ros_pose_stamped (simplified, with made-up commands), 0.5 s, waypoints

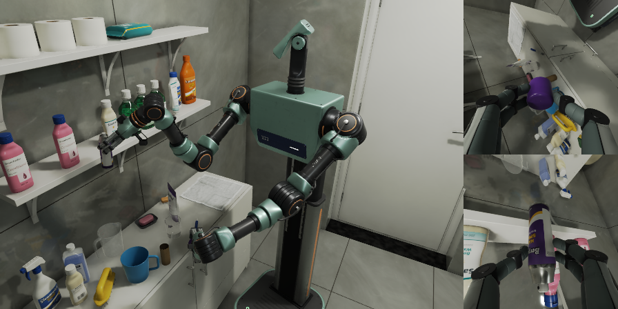R 639 -393 633, 51 -60 -62, 77 64 2, 34, tips 0 -26 144, 12 26 146, -12 26 146. L 534 -70 304, -36 -69 -62, 44 47 -77, 33, tips 0 26 145, 12 -24 146, -12 -25 146. Camera 1095 618 1135, -65 -59 -47, -67 74 0
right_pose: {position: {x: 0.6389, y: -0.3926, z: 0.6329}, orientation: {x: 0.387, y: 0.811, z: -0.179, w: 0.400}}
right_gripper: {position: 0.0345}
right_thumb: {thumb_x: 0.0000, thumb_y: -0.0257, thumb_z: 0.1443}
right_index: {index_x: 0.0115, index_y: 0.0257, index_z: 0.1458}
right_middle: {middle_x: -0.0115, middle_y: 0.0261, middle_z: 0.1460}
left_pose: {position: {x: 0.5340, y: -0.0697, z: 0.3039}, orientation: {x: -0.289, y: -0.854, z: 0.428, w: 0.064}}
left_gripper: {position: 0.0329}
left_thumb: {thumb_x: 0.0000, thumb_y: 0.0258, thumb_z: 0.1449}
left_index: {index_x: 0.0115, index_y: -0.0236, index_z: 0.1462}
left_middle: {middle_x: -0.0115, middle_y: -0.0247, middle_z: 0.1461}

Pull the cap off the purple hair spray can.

right_pose: {position: {x: 0.6305, y: -0.4733, z: 0.6596}, orientation: {x: 0.503, y: 0.750, z: -0.230, w: 0.364}}
right_gripper: {position: 0.0198}
right_thumb: {thumb_x: 0.0000, thumb_y: 0.0039, thumb_z: 0.1316}
right_index: {index_x: 0.0115, index_y: 0.0010, index_z: 0.1370}
right_middle: {middle_x: -0.0115, middle_y: 0.0013, middle_z: 0.1378}
left_pose: {position: {x: 0.5206, y: -0.0726, z: 0.2845}, orientation: {x: -0.196, y: -0.870, z: 0.438, w: 0.113}}
left_gripper: {position: 0.0179}
left_thumb: {thumb_x: 0.0000, thumb_y: -0.0047, thumb_z: 0.1315}
left_index: {index_x: 0.0115, index_y: 0.0007, index_z: 0.1372}
left_middle: {middle_x: -0.0115, middle_y: -0.0003, middle_z: 0.1370}
